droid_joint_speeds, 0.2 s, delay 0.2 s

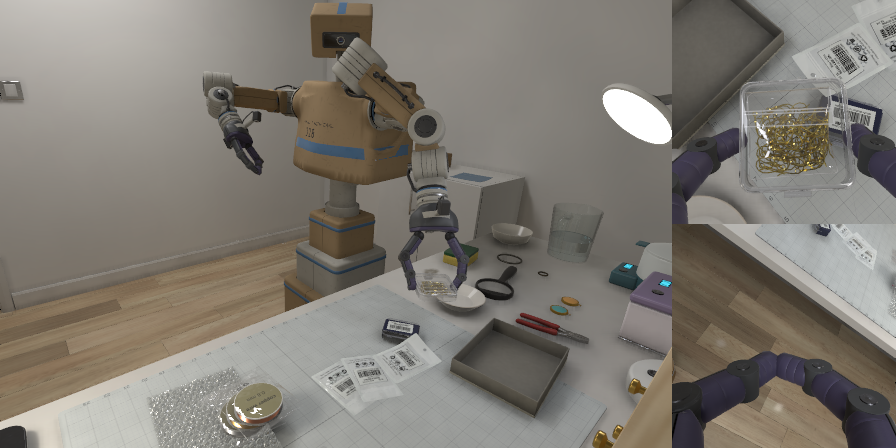R joints 97 5 -83 77 -51 17 138, 419 128 234, -3 74 -67, 85 38 38, 0, tips 0 -10 143, 0 0 142. L joints 115 13 117 110 41 -21 -68, 336 654 102, 34 43 -84, 79 -62 0, 61, tips 0 46 146, 0 -32 147. Torso joints 424. Camera 891 1013 428, -61 -72 -32, -77 64 3

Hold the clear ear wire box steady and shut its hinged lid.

[0.00, 0.00, 0.00, 0.00, 0.00, 0.00, 0.00, 0.96, 0.000, -0.030, 0.010, 0.000, 0.043, 0.019, -0.21, 0.46, 0.15, -1.12, -0.50, 1.02, 1.18, 0.63, 0.000, 0.000, 0.000, 0.000, 0.000, 0.000, -0.002]
